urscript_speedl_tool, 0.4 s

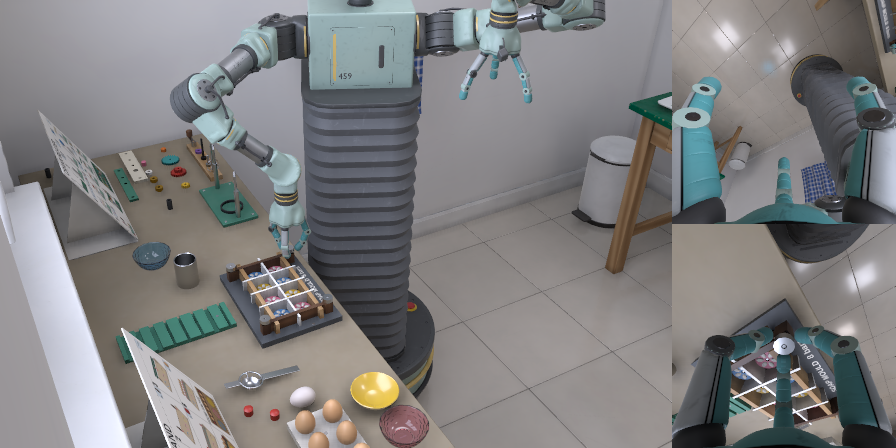R -133 1138 1556, 0 100 0, 80 0 -59, 30, tips 0 -23 147, 20 12 146, -20 11 147. L 359 694 1564, 0 100 0, -93 0 -37, 142, tips 0 82 147, 71 -41 147, -71 -41 147. Base. Camera 1200, 0 56 83, 100 1 0

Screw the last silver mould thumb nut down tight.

speedl(in_tool([0.001, 0.000, 0.000, -0.02, 0.00, 0.08]), a=5) # right
rq_move(217) # right
set_thumb([0.000, 0.013, 0.000]) # right
set_index([-0.010, -0.005, 0.000]) # right
set_middle([0.011, -0.005, 0.000]) # right
speedl(in_tool([-0.001, 0.001, 0.000, 0.00, 0.00, 0.00]), a=5) # left
rq_move(0) # left
set_thumb([0.000, 0.000, 0.000]) # left
set_index([0.000, 0.000, 0.000]) # left
set_middle([0.000, 0.000, 0.000]) # left
set_base([0.000, 0.000, 0.000])
